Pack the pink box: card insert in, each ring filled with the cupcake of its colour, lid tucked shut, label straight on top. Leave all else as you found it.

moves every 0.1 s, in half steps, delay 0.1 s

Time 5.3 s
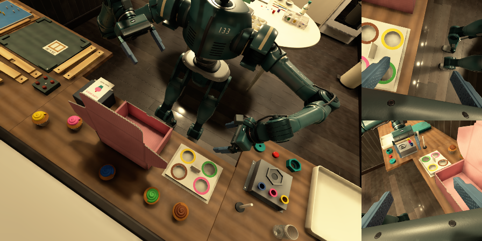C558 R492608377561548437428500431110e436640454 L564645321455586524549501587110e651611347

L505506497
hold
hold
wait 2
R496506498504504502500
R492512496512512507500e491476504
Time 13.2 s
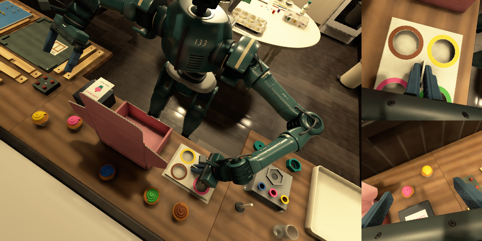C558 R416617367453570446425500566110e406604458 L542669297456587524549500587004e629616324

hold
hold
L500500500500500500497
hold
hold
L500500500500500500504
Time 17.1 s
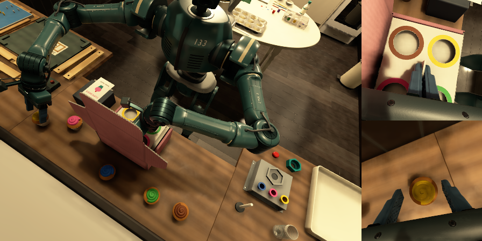C558 R388667340474591467421500561070e406617434 L481648328456586525549500587003e580611307

R500522500 L501572502
R500508500500500500497 L500572500
L500562500
R500500500500500500497 L501548502500500500519
L500528500
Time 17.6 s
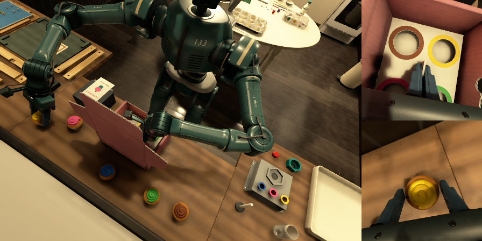C558 R388671340474591467421500561061e406618434 L481666328456586525549500587003e580620308

R500500500500500500497
hold
R500500500500500500497
hold
hold
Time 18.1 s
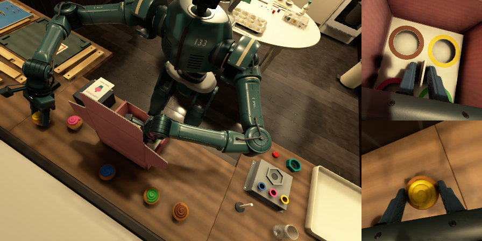C558 R388671340474591467421500561056e406618434 L481668328456586525549500587022e580620308

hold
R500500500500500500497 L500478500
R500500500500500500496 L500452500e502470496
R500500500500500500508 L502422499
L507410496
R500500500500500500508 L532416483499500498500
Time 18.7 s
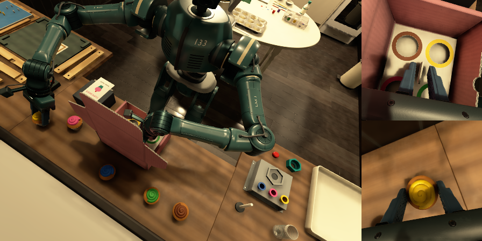C558 R388671340474591467421500561053e406618434 L482656328456586524549500587022e581613307

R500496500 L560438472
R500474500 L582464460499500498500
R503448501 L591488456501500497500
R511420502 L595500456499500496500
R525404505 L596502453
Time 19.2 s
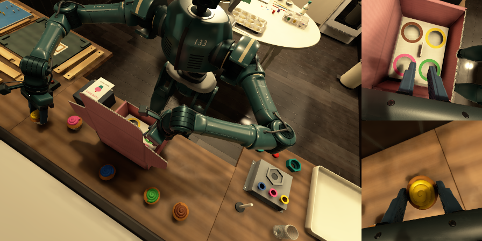C558 R388664340474591467421500561054e405615434 L500645319457587524548500587022e599610309

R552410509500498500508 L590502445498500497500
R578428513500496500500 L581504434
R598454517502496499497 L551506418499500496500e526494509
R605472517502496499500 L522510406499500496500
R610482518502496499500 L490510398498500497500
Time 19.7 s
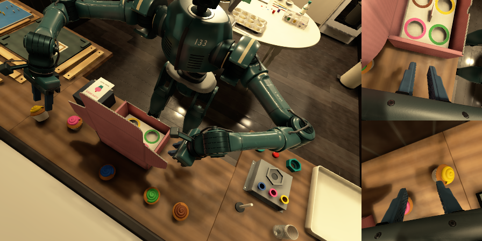C558 R406645343475590466419500559049e405610434 L519646301460589522548500588022e610610313

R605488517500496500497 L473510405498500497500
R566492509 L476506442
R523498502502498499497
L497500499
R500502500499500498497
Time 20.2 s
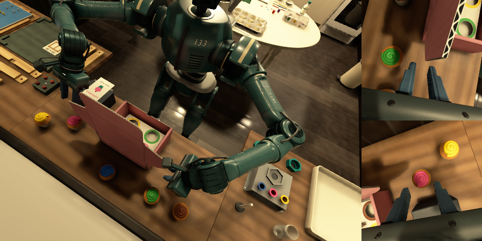C558 R423643345475591466418499557043e406609430 L515648286461589522549500587022e601610310

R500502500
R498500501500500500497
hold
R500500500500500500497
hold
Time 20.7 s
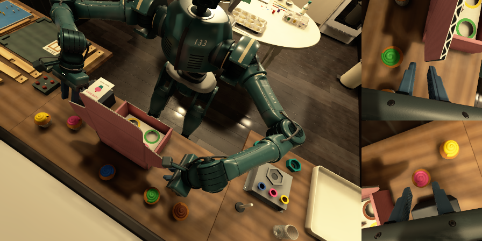C558 R423643345476591465418500557037e405609431 L515648286461590522548500587022e601610310

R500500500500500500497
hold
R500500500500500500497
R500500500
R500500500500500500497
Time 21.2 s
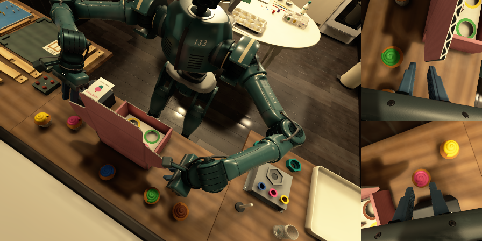C558 R423643345476591465418500557028e405609431 L515648286461590522548500587022e601610310

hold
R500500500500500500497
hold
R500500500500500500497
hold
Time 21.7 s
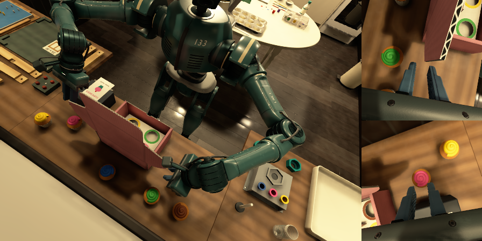C558 R423643345476591465418500557019e405609431 L515648286461590522548500587022e601610310

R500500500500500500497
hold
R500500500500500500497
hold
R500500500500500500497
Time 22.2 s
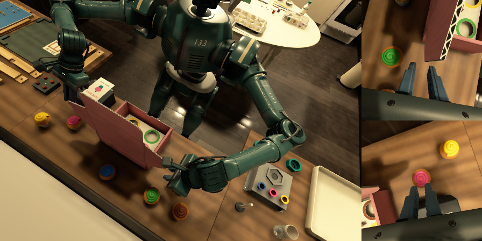C558 R423643345476591465418500557013e405609431 L515648286461590522548500587022e601610310

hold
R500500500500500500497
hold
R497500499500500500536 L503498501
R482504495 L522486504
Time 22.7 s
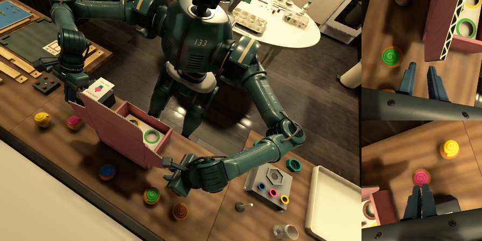C558 R423643345476591465418500557004e405609431 L515648286461590522548500587022e601610310

R463508491500502500540 L544472509
R439512488500502500537 L570456511
R422516484500502500540 L575452508499500498523
R411520482 L526472485
R410522481500502500534 L462504461501502497537
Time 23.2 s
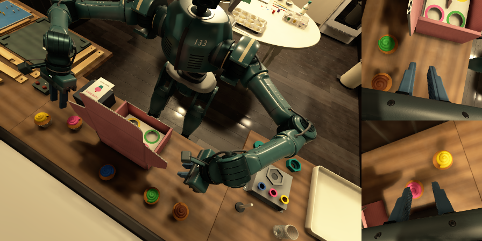C558 R412645343475591466419500558041e405611433 L528640288461590521548501588022e612608314

R410528481500504500500 L418532449
R421536483 L405542448499500498535
R452538489 L406548452
R477536494498502501500 L412552455497500499500
R493524497 L438556469
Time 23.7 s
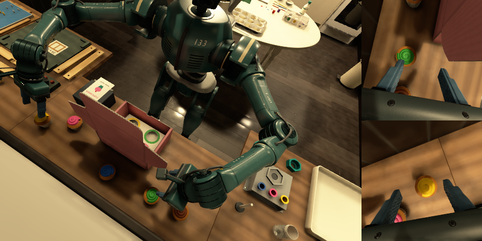C558 R391654339475591466420500560075e405614432 L508647276463590521549500587072e586610307

L467552483
L488532493
L496512498
hold
hold
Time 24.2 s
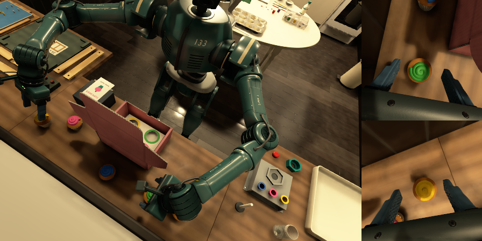C558 R391656339474591466420500560075e406615432 L501656272463590521549500587075e581613307

R500518500500500500497 L502516499500500500497
R500538500500500500496 L504536499500500500496
R500556500 L504552499
R499556498500500500497 L503554501500500500497
R500552500 L504548499
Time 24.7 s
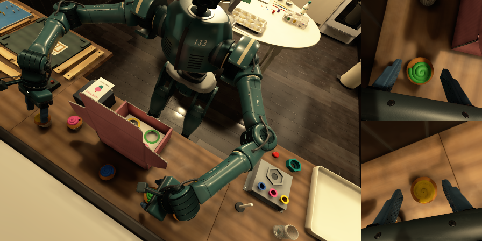C558 R391663339474591466420500560071e406617433 L502662272463591521549500587071e581616307

R500538500500500500497 L504536499500500500497
R500522500 L503520501
R500508500500500500497 L500506500500500500497
hold
R500498500500500500497 L500500500500500500497
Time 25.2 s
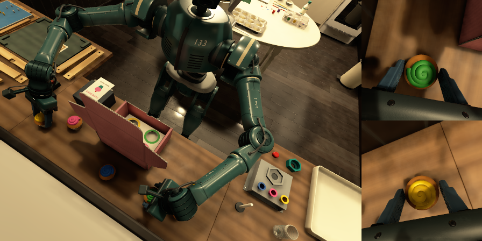C558 R390671339474591466420500560062e406620433 L503670272463591521549500587062e581619308

R500500500
R500500500500500500497 L500502500500500500497
hold
R500500500500500500497 L500500500500500500497
hold
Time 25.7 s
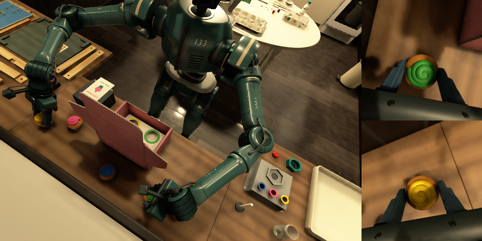C558 R390671339474591466420500560055e406620433 L502670272463591521549500587056e581619308

hold
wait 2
R500500500500500500497 L500500500500500500497
R500500500500500500496 L500500500500500500496
R500500500500500500508 L500500500500500500508
hold
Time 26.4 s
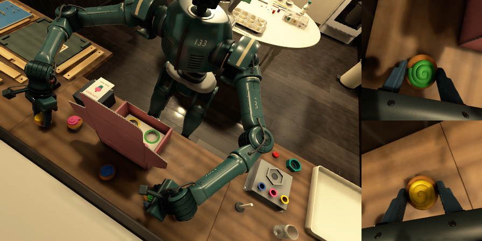C558 R390671339474591466420500560052e406620433 L503670272463591521549500587051e581619308

R500500500500500500508 L500500500500500500508
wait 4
R503476501 L500474500
R506450501e497476502 L503448498500498500500
R519422504 L510426493500494500500e512458497
R538412506500498500500 L518424491500490500500e518460498
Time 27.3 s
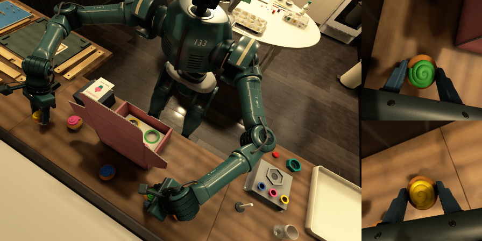C558 R392663339474591466420500560051e406617433 L503661272463591520547500588051e583615307

R562416509500496500508 L520434487500480500500
R578432513500496500500 L517454486500468500500
R587444514500496500500 L519466485500462500500
R587450514502496499500 L522468483500462500500
R568462512 L524470482500462500500
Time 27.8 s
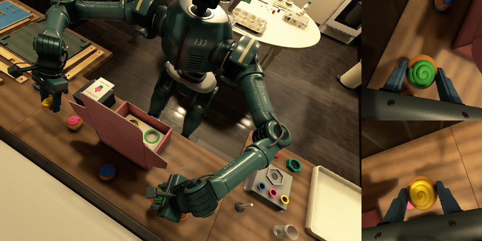C558 R412645342475591465418500558050e405611432 L509648268459591509522500597051e590609308

R548474507500498500500 L526470481500462500500
R524488503 L526470481500464500500
L525474483500468500500
L518482488500474500500
L513486491500482500500
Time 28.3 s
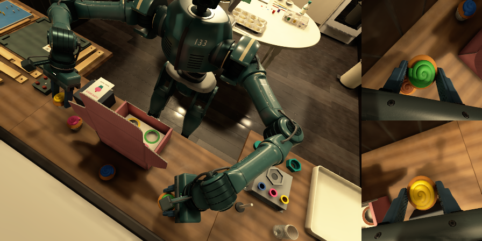C558 R418641343476590465418500557050e406609430 L514642264457590497494500600051e596606309

hold
hold
hold
L500500500 B496500500
B484502500
B467503501
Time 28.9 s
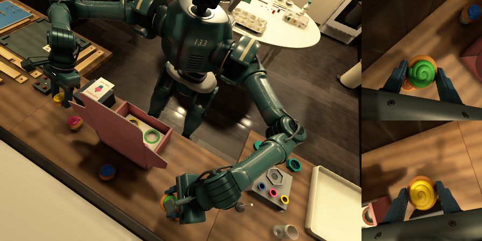C558 R418642343476591465418500557050e407609432 L516641263458591495488500599051e599606311

B454505501
B448505501
B452505501
B463503501
R498502497 B479502501
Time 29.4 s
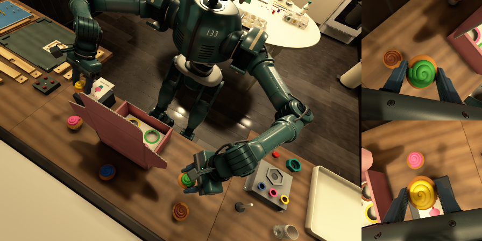C558 R433641362476590465418500557050e421609451 L531640283457590495488500599051e614606330

hold
hold
hold
hold
hold
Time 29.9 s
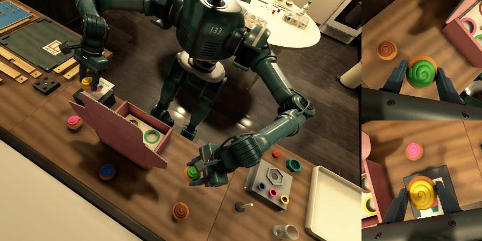C558 R435641364476591465418500557050e422609452 L532641285458590495488500599051e615606331

hold
L498500501
L491500511500494500500
L481500525500486500500
L467502541500474500500
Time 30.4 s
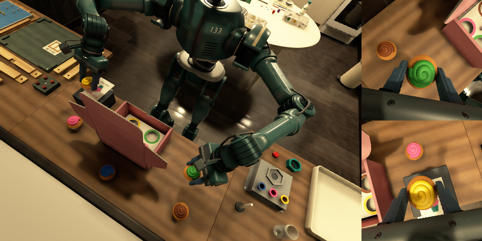C558 R435641364476591465418500557050e422609452 L531641286458590494485500599051e615605332

L459502551500468500500
L452500558500464500500
L451500559500462500500
L449502560500462500500
L452502561500462500500
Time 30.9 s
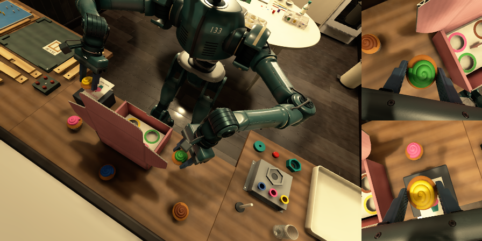C558 R435641364476591465418500557050e422609452 L520641301462590481456500590051e611603331

L452502561500462500500
L450502562500462500500
L452504561502462499500
L453506560502462499500e432478499
L455510559500462500500e427480503
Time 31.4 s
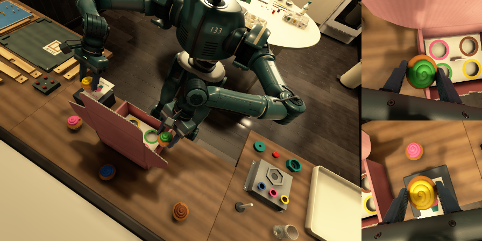C558 R435641364476591465418500557050e422609452 L508642317471591470429500570051e596599330

L456514556500464500500e428492504
L463514546500470500500
L476512533500478500500
L489506517
L496502505500496500500
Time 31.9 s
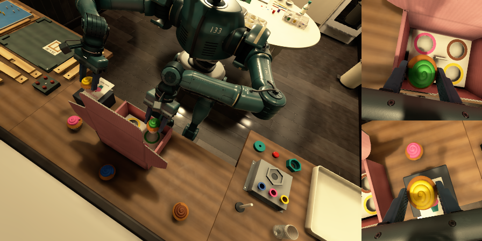C558 R435641364476591465418500557050e422609452 L499645329479591463413500549051e583598331

hold
hold
L498518501
L498538501
L497556499
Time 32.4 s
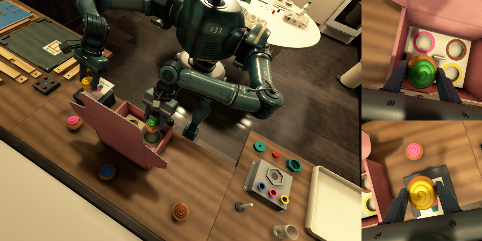C558 R435641364476590465418500557050e422609452 L498648329480591463413500549051e582600331

L497564499
L500566500
L501566502
L501554502
L500540500500500500514
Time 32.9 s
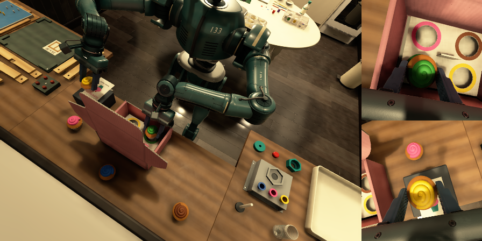C558 R435641364476591465418500557050e422609452 L498664329480591463413500549051e581609331

L500522500
L500508500
hold
hold
hold
R522500490 L500478500
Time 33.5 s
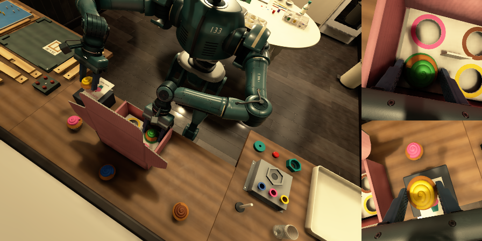C558 R435641364476591465418500557050e422609452 L498668329480591463413500549065e581610331

R547502476500498500500 L500452500
R573502461500496500500 L501422497
R589504453500496500500 L506408491e510450501
R601504450500496500500 L521414469498500501500e531450499
R603504448500494500500 L541438446497498502500e553468496
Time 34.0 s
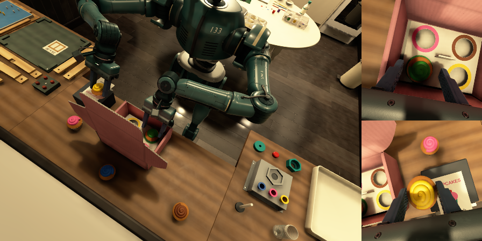C558 R451642356477591465416500555050e427609435 L499652328480591463413500549065e584600331

R600508448500494500500 L558466428497498502500
R597514450 L563488417495498503500
R579518460499496498500 L564500412495498503500
R556516472 L562502413494498502500
R527510487 L555502410494498502500
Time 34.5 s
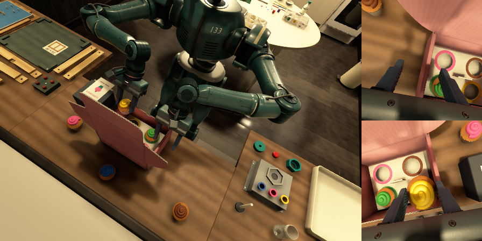C558 R474645343478591464414500551050e437610417 L514645307478589459412500547065e602601330

R509502496 L549504407494498502504
L542506400493498504500
L532506397493498504503
L527510396494498502500
L519510396494498502504
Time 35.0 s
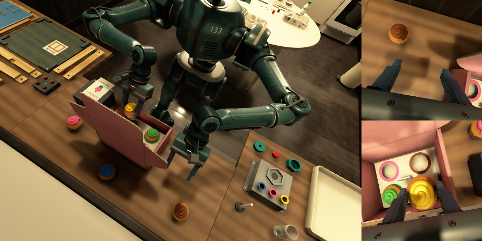C558 R477646342479591463414500551050e438610417 L524647282476586454411500546071e608604330

L515516396492498503500
L513524405493498504500
L510534436
L504538466e486512497
L499526488
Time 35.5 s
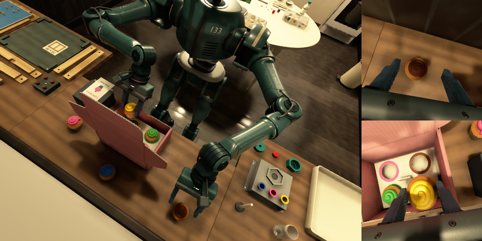C558 R476646342479591463414500551050e438610417 L528653259475583451411500545075e603608330

hold
hold
R500500500
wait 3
R499500498
hold
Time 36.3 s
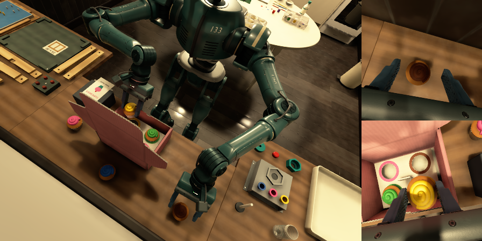C558 R476646342479591463414500551050e438610417 L528655258475583450411500545075e603609330

hold
hold
R500520500 L500518500500500500497
R501540497 L500538500500500500496
R498558497 L500552500
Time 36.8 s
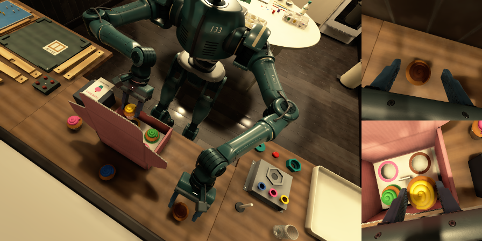C558 R476650342479590463414500551050e438612417 L528659258475583450411500545071e602610330

R499566498 L501556502500500500497
R500572500 L501548502
R500570500 L501538502500500500497
R500558500 L500520500
R500542500500500500514 L500510500500500500497
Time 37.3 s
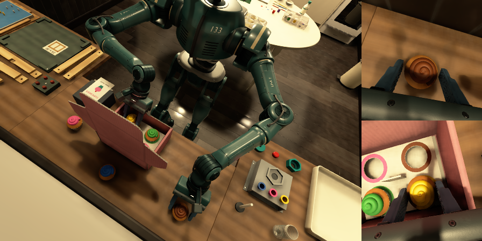C558 R476667342479591463414500551050e438621418 L528670259475583450410500545065e602615330

R500522500
R500508500 L500500500500500500497
hold
L500498500500500500497
hold
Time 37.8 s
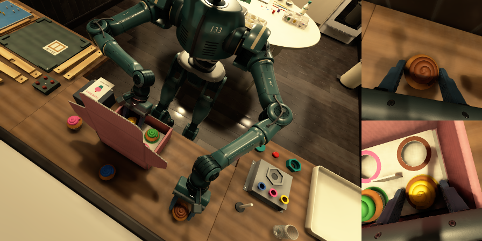C558 R476670342479591463414500551064e438622418 L528670258475583450410500544057e602615330

L500498500500500500497
L500500500
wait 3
L500500500500500500497
L500500500500500500496
L500500500500500500508
